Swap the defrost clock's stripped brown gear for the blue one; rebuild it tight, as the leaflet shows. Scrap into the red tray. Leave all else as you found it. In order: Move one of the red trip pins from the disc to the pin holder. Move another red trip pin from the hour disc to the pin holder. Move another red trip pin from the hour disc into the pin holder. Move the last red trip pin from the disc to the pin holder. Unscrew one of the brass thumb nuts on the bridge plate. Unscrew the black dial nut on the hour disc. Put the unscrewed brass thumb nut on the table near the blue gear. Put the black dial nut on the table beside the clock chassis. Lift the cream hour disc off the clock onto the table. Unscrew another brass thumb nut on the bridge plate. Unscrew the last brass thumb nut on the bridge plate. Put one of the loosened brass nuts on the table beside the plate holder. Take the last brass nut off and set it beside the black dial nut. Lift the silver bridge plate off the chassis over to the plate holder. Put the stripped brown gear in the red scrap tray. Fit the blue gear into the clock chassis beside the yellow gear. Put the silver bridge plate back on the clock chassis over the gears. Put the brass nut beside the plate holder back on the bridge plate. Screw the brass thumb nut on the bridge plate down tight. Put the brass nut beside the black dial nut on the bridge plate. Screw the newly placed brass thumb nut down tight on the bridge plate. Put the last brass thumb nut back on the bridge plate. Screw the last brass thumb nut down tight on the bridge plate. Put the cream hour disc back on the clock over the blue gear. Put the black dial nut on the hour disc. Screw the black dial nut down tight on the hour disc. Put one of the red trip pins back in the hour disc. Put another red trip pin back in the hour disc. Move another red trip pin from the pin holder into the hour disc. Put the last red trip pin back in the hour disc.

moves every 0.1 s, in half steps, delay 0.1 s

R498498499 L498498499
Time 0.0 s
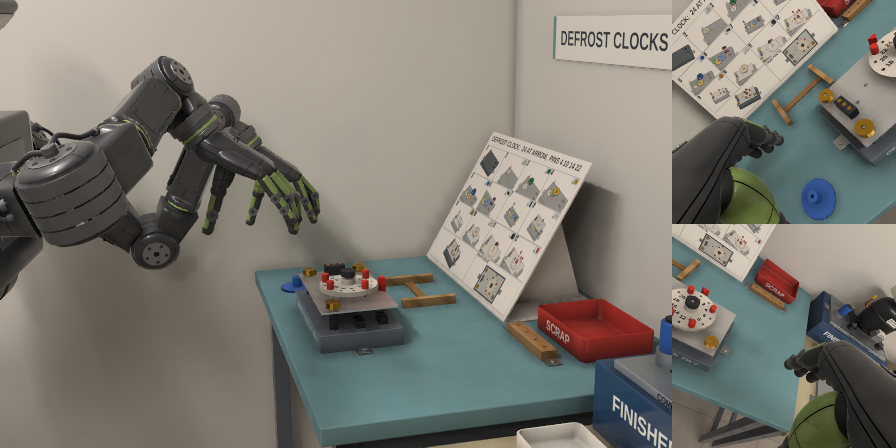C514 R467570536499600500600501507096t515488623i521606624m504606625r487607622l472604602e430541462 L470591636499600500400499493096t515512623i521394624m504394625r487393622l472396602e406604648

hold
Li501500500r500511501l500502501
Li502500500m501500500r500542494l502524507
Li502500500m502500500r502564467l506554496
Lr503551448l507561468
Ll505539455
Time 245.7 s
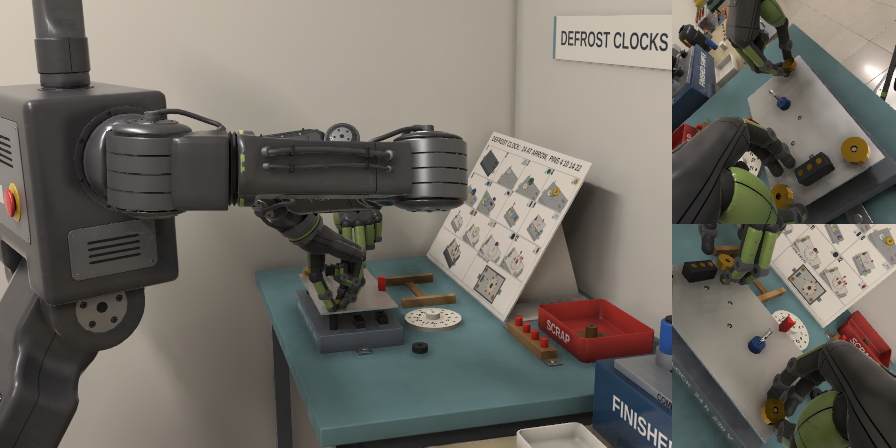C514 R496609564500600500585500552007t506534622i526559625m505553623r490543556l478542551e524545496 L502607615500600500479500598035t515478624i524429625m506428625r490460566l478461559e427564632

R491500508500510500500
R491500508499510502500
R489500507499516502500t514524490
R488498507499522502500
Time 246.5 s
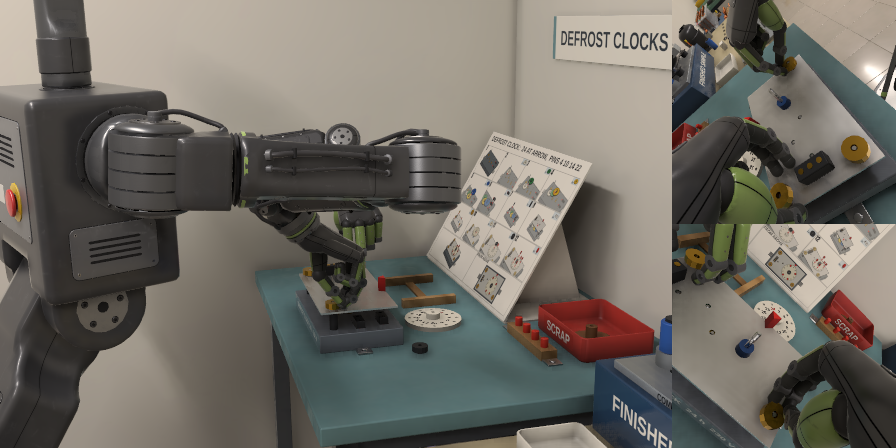C514 R496609565501600500593499536000t505549617i524556625m507553624r490543556l478542551e523546501 L502607615500600500479500598035t515478624i524429625m506428625r490460566l478461559e426564632

R496498499500500500500 L496498499
Rt514515494i498485494m504485492
Ri498485494
Rt513516494m503484491
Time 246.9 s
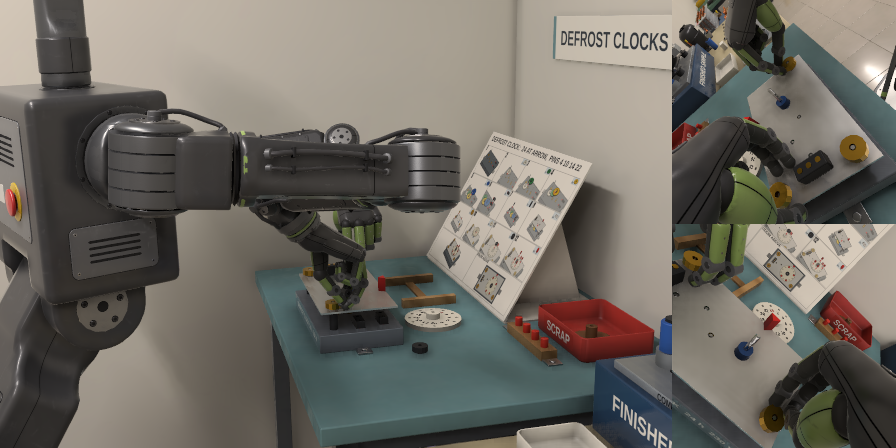C514 R497609565502600500594499535000t505549618i522554625m505554626r490543556l478542551e523546501 L501607615500600500479500598035t515478624i524429625m506428625r490460566l478461559e426564632

Rt512516493i498484493m498482490
hold
R492500500
Rm498482490
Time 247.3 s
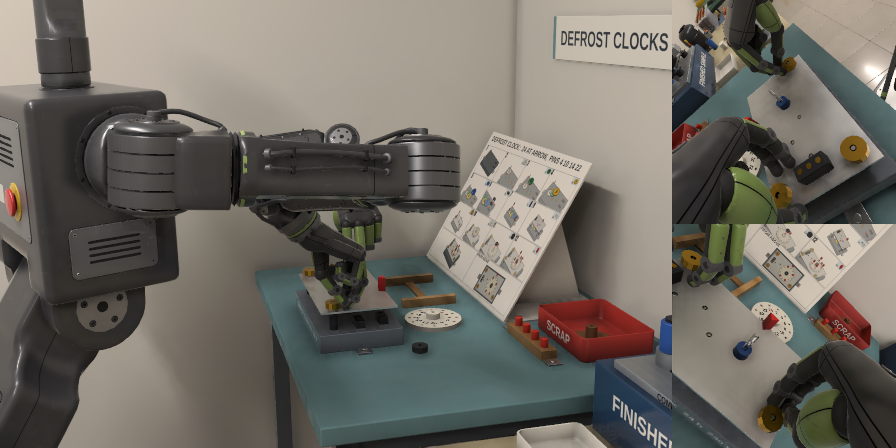C514 R497609565502600500594498535000t506550618i524553625m506555626r490543556l478542551e523546501 L502607615500600500479500598035t515478624i524429625m506428625r490460566l478461559e426564632

R489500501t511513492i495486494m498484491 L500496494
R484500504501496502500t509501498i497496497m498494496r500499502l501499502 L508498480
R480500504501494502500t508481503i500509500m500510500r500498507l501497504 L517498472
R480500502501494504500t506470505i501516500m501519501r500498506l501498507 L517498486
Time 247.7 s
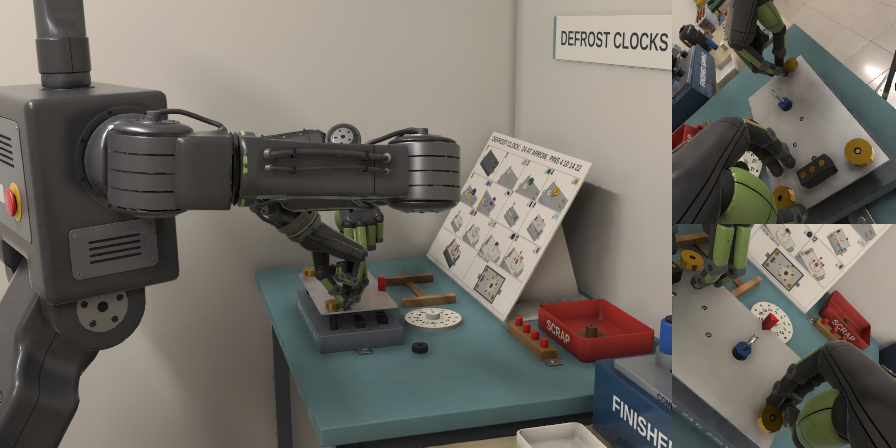C514 R497609565502600500594499535000t506550617i524553625m505555626r490542556l478542551e523546501 L503607613500600500479500598035t515478624i524429625m506428625r490460566l478461559e427564631

R482498503501494502500t506466507i501518501 L519496499
Rt508464508i499512501r500500502l500500504 L520498502t494492499
R488504505499496502500t513468506i499505500m500503499r500500502 L524498503t492491499
R499502502500496500500t509488503r500500502 L532498518t492488499
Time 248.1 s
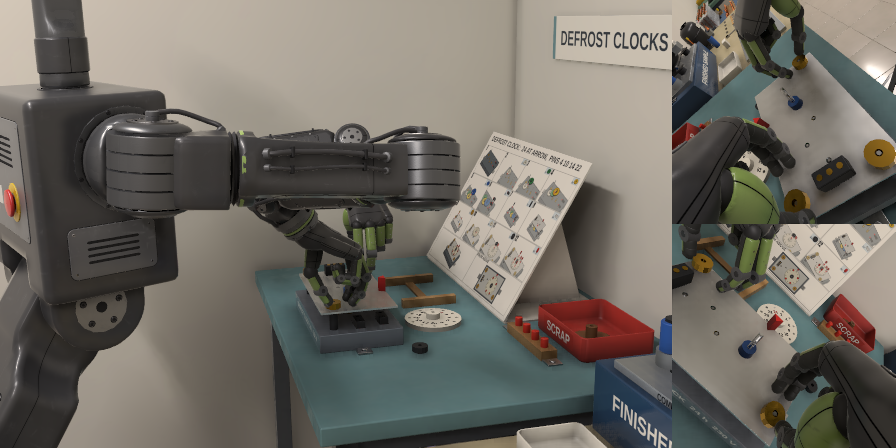C514 R495608565500600500592500539034t510524622i524572625m506573627r490540563l479540558e523546501 L506607612500600501479499598043t520486625i524429625m506428625r490460566l478461559e432563628

R501496496t502504501m500500499r500500502 L530498532t494488498
R501480496t498510500r500500502 L511498547t499497499
R499468498500496500500i500497500m500497499 L489496545t502502500
R496472499500486500500t499505500m500497500 L475496520t503504501
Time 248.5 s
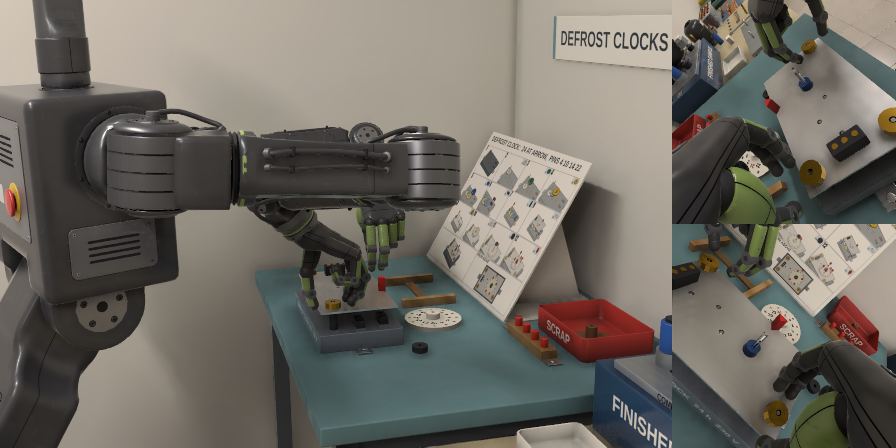C514 R495607565500600500591500540041t516516624i524572625m506573626r490540565l478539559e523545501 L512608619500600500479500598031t512474623i524429625m506428625r490460566l478461559e439558623

R496482499500476500500t500504501m500497500 L470498495
R498490499500470500500 L468498488
R499494498500466500500t499500500 L463500491
R496496499500464500500t500508498i500496499m500495498r500500499l501500499 L462500495i501506500
